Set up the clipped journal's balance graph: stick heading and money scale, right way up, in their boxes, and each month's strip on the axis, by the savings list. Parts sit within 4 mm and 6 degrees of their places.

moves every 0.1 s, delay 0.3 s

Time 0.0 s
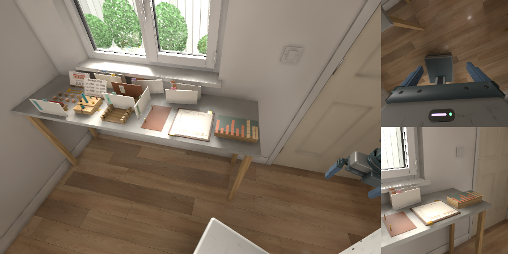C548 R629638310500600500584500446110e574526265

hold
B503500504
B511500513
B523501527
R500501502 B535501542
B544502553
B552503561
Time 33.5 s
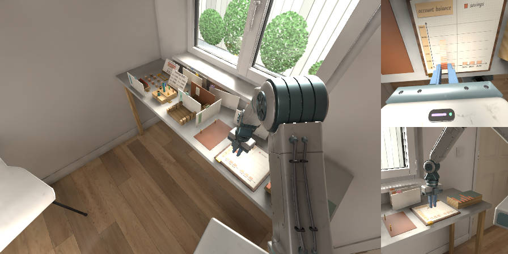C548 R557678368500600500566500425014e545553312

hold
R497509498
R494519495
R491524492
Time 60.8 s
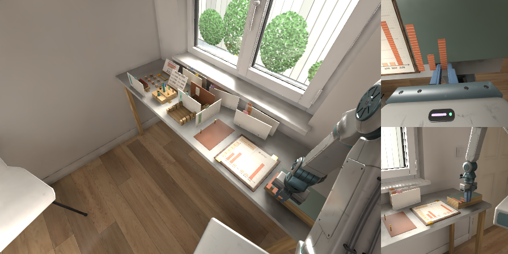C548 R592684316500600500567500426014e576541295

hold
R500496500
R500493500
R499486503501500500500
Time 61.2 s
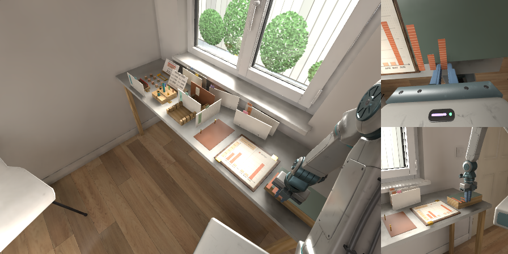C548 R592683316500600500567499426014e576541294

R495479508
R487481517
R476491530
R469502539
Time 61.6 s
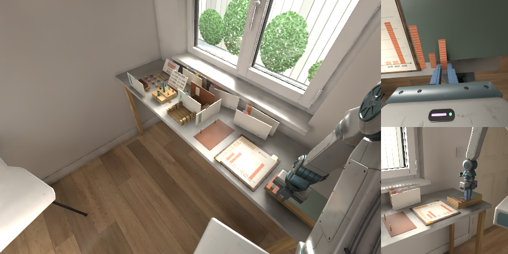C548 R592680317500600500567500426014e574539292

R467509540
R469514537
R471516534
R475517529
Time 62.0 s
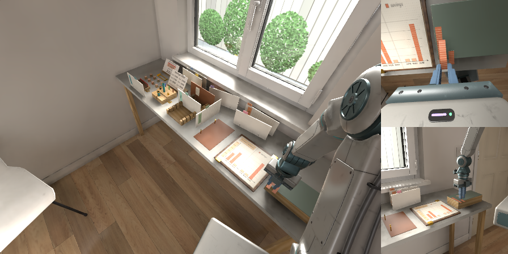C548 R583675328501600500567500425014e565538294

R481517523
R488513515
R495506507
hold
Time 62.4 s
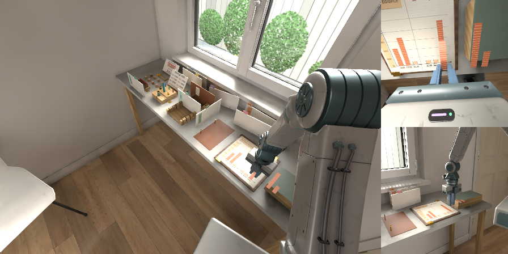C548 R571682343501600500567500426014e557545305

hold
hold
hold
R499508498
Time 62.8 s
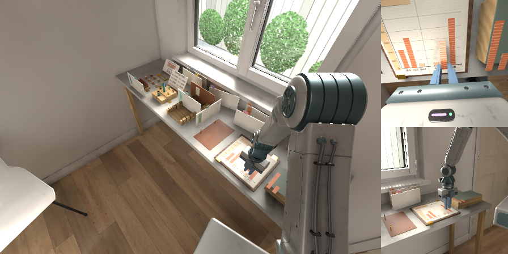C548 R568685348501600500567500426014e555549309

R499515498499501500500
R498515498
R498510498
R498505498
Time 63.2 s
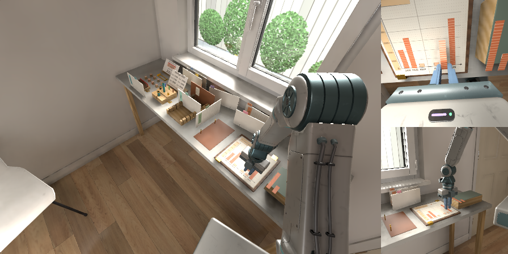C548 R568686348501600501567500426014e556549309

hold
R500500500
hold
hold
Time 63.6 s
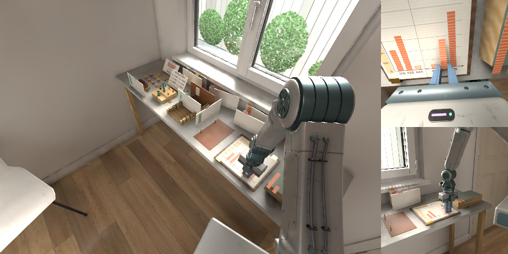C548 R567691346501600500566499425014e556553312

R500500500500500501504
hold
R501500500500500500500
hold
R500498500
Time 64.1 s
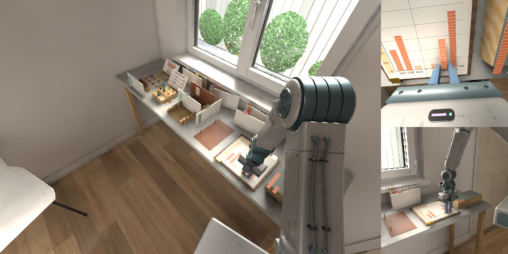C548 R567692346500600500566500425018e556553312

R500496501
R504496508501500501500
R510497521503500502500
R512500523503500502500
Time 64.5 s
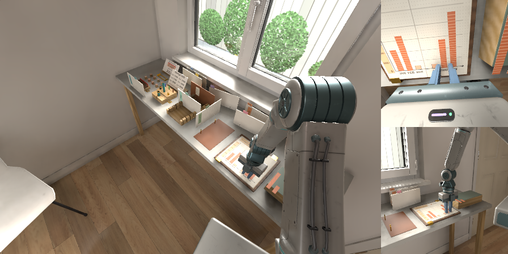C548 R567691346500600500566500425018e556552312

R507503514
R502506505501500501500
R500507501
R501506500
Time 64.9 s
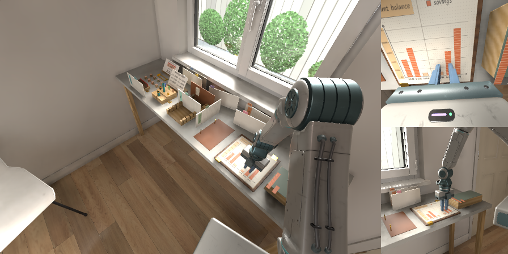C548 R570690354498600503566503425018e560554312

hold
hold
hold
hold
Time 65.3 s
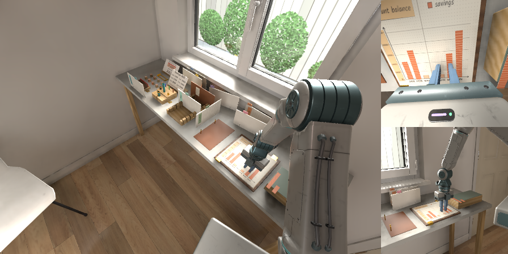C548 R571692355497600503566504425018e562555314

R500499500
R501492499
R504483494500500500500
R507476486
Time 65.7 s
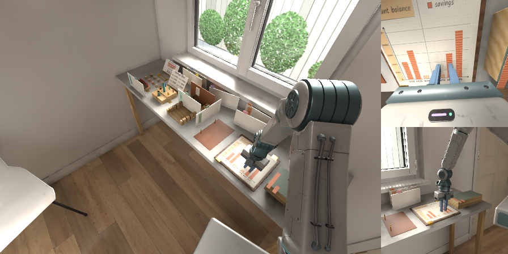C548 R571692355497600503566504425018e561555314

R512474476
R517476468499499499500
R520482463
R521487461498500499500
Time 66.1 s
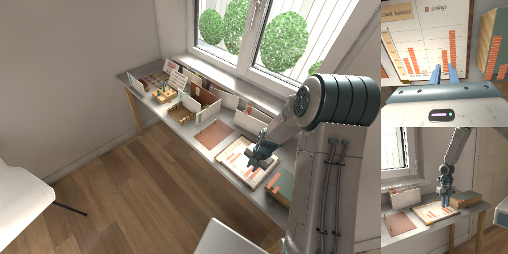C548 R573684350497600503566504425018e561550309

R521488460498500499500
R520490461
R517497468499500499500
R513505477
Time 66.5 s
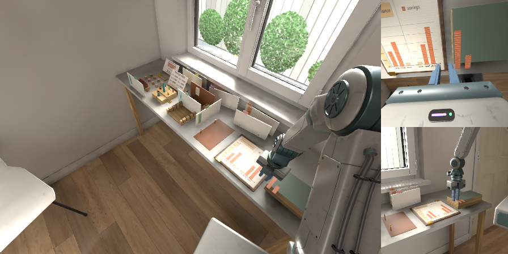C548 R580677336498600502567502425018e565541298

R506511488
R502513496
R500509499
hold
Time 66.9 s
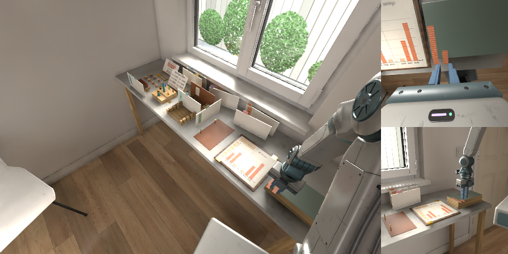C548 R588676322500600501567501425018e569537291

hold
R500500500
hold
hold
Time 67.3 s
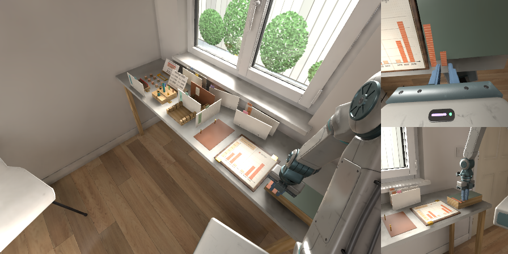C548 R588679321500600500567501425018e571539293

hold
R500502500
R500504500500499500500
R500505500
R500506500
R500507500
R500508500
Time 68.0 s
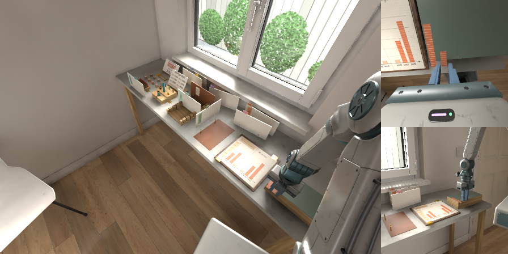C548 R588680321500600500567500426018e572539294

R500506500
hold
hold
hold
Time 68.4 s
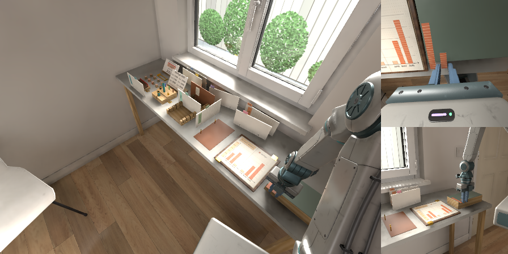C548 R588683321500600500567500426018e573541296

R500500500500500500494
hold
hold
hold
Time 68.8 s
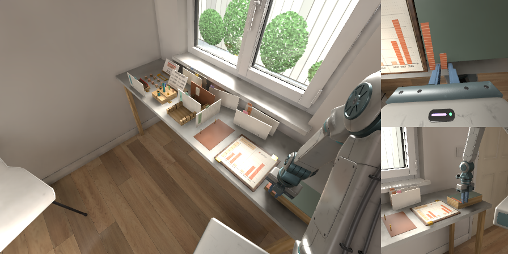C548 R588684321500600500567500426018e573542297

hold
R500499500
R500498500
hold
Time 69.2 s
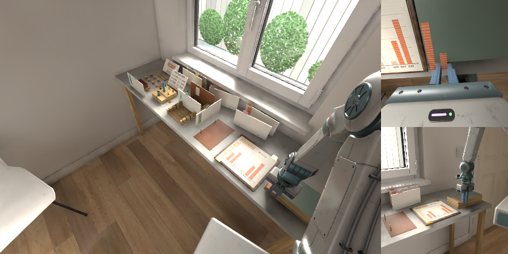C548 R588684321500600500567500426014e573542297

R501496500
R501492500
R497488504
R489487511
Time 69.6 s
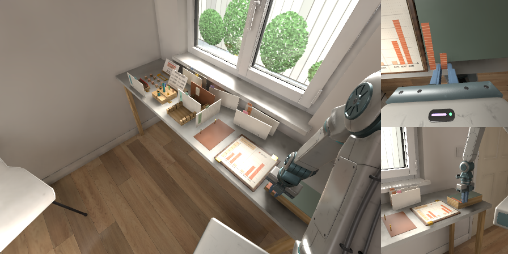C548 R588683321500600500567500426014e573541296

R481491521498501501500
R473497530495501504500
R469501536493500507500
R469504537493500508500
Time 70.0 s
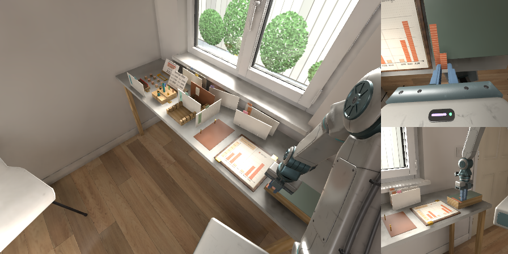C548 R585678325499600500567500426014e570539294

R469507536493500508500
R469510535493500508500
R470512534493501508500
R473512531494501508500
